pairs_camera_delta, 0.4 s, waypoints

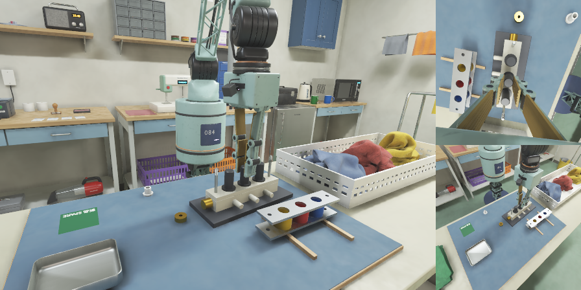R 74 55 641, -2 96 29, -57 -25 79, 24. Base. Camera 354, 3 -96 -29

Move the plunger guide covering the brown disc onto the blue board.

position x=-1 y=-68 z=-15 grip=-4 | base forward=+0 left=+0 turn_left=+0.0
